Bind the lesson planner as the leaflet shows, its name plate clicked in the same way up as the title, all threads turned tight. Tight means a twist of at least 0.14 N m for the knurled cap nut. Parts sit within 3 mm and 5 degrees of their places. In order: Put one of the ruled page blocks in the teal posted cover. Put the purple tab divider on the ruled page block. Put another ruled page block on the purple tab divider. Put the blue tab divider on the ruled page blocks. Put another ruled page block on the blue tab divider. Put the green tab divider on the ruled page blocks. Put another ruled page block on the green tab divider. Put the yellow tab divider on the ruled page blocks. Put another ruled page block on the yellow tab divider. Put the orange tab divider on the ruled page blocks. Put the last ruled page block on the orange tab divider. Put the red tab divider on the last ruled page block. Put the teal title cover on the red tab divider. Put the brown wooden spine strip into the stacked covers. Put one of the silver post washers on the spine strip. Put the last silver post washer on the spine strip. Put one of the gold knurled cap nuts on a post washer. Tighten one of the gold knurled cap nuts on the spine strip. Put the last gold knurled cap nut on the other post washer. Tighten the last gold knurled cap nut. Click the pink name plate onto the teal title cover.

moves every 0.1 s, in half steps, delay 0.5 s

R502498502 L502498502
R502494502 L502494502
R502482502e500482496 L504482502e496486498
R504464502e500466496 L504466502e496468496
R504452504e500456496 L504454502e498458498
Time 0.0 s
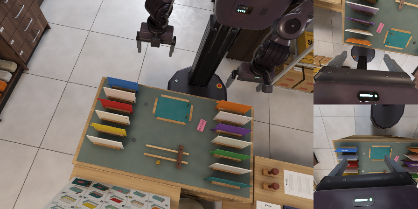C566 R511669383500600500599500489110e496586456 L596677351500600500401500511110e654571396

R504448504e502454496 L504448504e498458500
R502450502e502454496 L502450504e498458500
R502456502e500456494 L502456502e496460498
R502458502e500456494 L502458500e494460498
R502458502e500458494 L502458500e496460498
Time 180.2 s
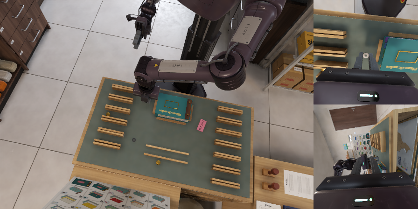C566 R488707420472514405510599512026e516643542 L504730360500600499598500481016e565623335

L590490470
L590490470
L590490472
L584490474
L564492478
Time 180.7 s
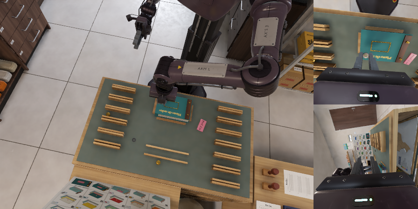C566 R488707420472514405510599512026e516643542 L523723353500600499598500481016e583618328

L541494487
L518498495
hold
hold
hold
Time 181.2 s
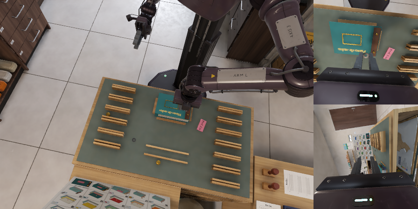C566 R489706420472514405509599512026e516643542 L549720345500600499598500481016e612614327

L502512502
L500528500
L500536500
L500534500
L500526502e490506497
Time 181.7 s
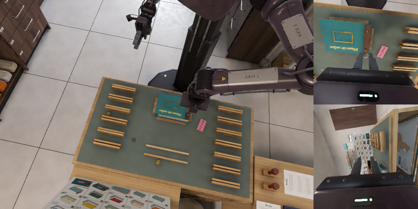C566 R488707420472514405510599512026e516643542 L553720343500600500598500481016e614613328

L500516502
L500510502
L502510502
hold
hold
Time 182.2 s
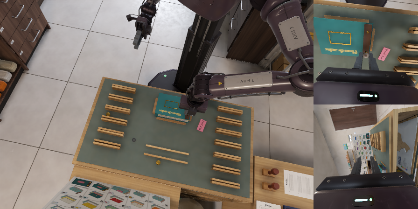C566 R488707420472514405510599512026e516643542 L553728343501600500598499481016e611617328

hold
L500502502
L500506500500500500512
hold
L502502502
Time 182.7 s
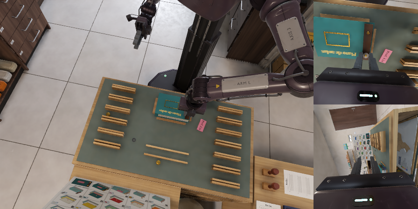C566 R489706420472514405510599512026e516643542 L553731343500600499598500481016e610618328

hold
hold
hold
L500496500
L500488500
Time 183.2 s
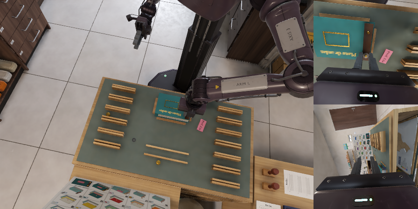C566 R489707420472514405510599512026e516643542 L552732343500600500598500481019e610618328

L500478502
L502468502
L502460502
L500464502
L502474502
L502486502
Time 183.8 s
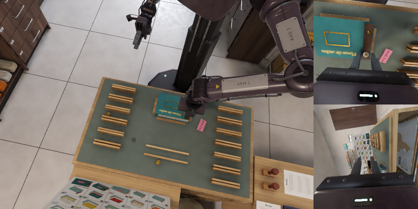C566 R488707420472514405509599512026e516643542 L552730343500600500598500481028e611617328

hold
hold
hold
B503495500
B508486500
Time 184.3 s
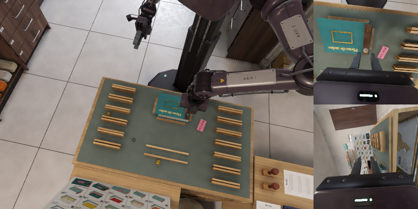C566 R489707420472514405509599512026e516643542 L553722343500600499598500481028e613614328

B514477500
B519468500
B523460500
L494498502500500500500 B527453500
B530448500
B532446500
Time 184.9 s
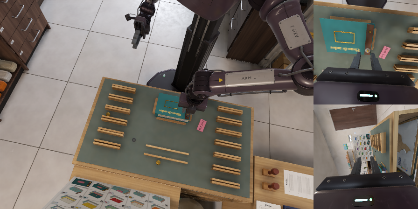C566 R484706421472514405509599512026e510643543 L548722344500600500598500481028e607614329

B533444500
B533444500
B532446500
B530449500
B527453500
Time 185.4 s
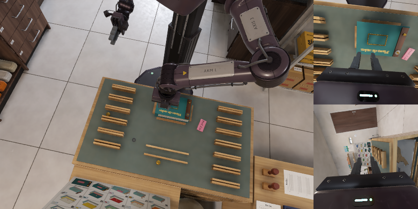C566 R456707426472514405509599512026e487643547 L520722349500600500598500481028e585614333

B523460500
B519468500
B514476501
L508500499 B508485501
hold
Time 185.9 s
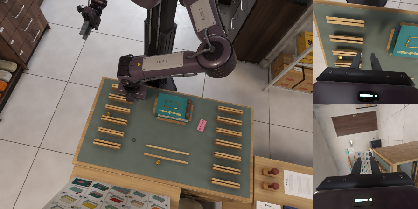C566 R422707432472514405510599512026e453643553 L486722355500600500598500481028e551614339

hold
hold
hold
hold
hold
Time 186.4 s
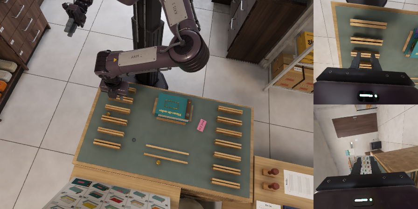C566 R406707435472514405510599512026e434643557 L470722358500600500598500481028e533614343

hold
hold
hold
hold
L507500488500500500503
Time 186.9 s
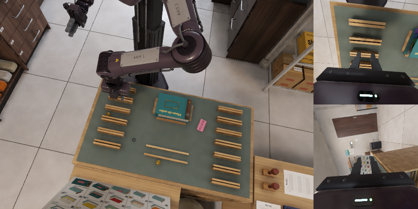C566 R407706435472514405509599512026e435643557 L471722358500600500598500481028e533614343

L514502471
L526506448
L535508428
L540508419
L540508417
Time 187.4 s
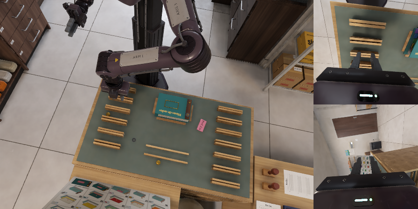C566 R407706435472514405509599512026e435643557 L472722357500600500598500481028e533614343

L540508415
L540508415e508496503
L538508418e500496500
L535508424e494498498
L528506444
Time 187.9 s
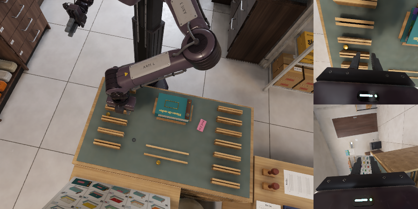C566 R407706435472514405509599512026e435643557 L481725338500600500598500481031e541613345

L519502463
L509500485
hold
hold
hold
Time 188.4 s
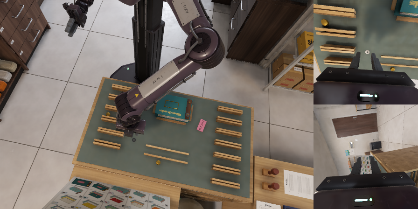C566 R407707435472514405509599512026e435643557 L490727316500600500598500481031e542613346

hold
L498512504
L496528506
L495542508
L496550506
L498544504
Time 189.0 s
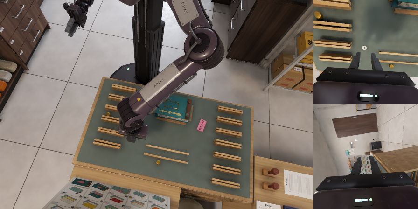C566 R407706435472514405509599512026e435643557 L491727314500600500598500481031e542613346

L500532504
L500522504
L500514504
L500506502
hold
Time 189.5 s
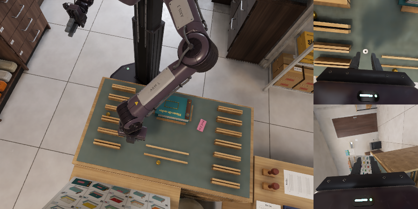C566 R407707435472514405509599512026e435643557 L490738315500600500598500481031e536618344

hold
L502498502500500500468
hold
hold
hold
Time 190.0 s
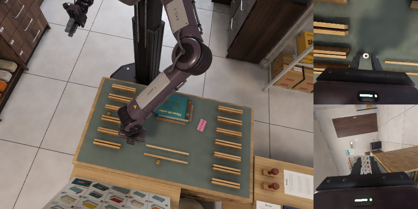C566 R407706435472514405509599512026e435643557 L490742315500600500598500481031e535620344

hold
hold
L500496502
L500482502
L500464502
L502442504
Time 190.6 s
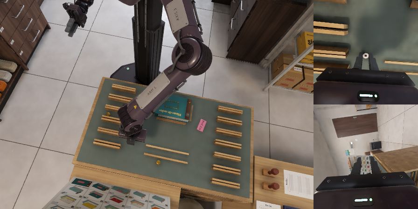C566 R407706435472514405509599512026e435643557 L490742315500600500598500481016e535620344

L507426509
L529434522
L553454538
L573474551
L580486558
L584492560
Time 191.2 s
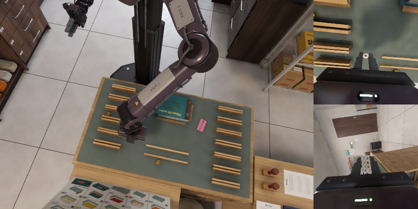C566 R407706435472514405509599512026e435643557 L491731315500600500598500481016e541615346

L582492558
L582492558
L582492560
L582492560
L582492560e560498592
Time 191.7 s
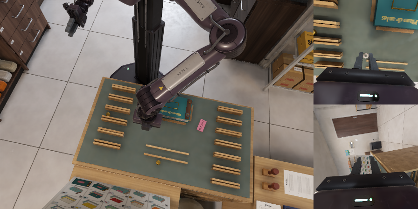C566 R407706435472514405509599512026e435643557 L507724327500600500598500481016e559612354

L582492558e551496596
L580492558e541488595
L580492558e534480593
L574494553e524478588
L557494540e514480563
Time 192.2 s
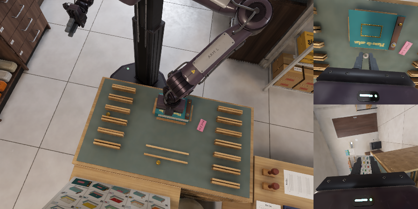C566 R407706435472514405509599512026e435643557 L530722342500600500598500481016e579611374

L536496529e507488543
L517498513
hold
hold
hold
